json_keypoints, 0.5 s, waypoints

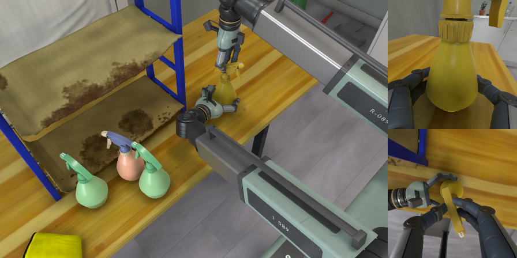R 660 -115 178, 1 0 -100, 25 -97 1, 10, tips 0 -15 145, 12 8 146, -12 14 147. L 660 -118 42, 24 -91 -33, -97 -25 0, 74, tips 0 48 145, 12 -44 146, -12 -43 147. Camera 140 487 874, 46 -41 -79, -68 -73 -2
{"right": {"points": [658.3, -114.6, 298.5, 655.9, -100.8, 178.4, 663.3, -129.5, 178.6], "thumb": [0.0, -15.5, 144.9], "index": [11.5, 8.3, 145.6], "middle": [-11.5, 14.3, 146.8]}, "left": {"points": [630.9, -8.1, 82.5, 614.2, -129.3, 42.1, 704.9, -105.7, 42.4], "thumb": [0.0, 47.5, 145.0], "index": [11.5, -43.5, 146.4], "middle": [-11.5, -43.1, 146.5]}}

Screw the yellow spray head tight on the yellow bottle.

{"right": {"points": [658.0, -114.8, 298.4, 656.9, -105.5, 178.4, 661.7, -124.9, 178.5], "thumb": [0.0, 7.8, 132.7], "index": [11.5, -7.3, 137.6], "middle": [-11.5, -9.2, 136.7]}, "left": {"points": [630.2, -8.3, 82.9, 621.9, -127.8, 42.7, 697.9, -107.0, 42.4], "thumb": [0.0, 34.7, 144.5], "index": [11.5, -34.2, 145.5], "middle": [-11.5, -33.7, 145.7]}}
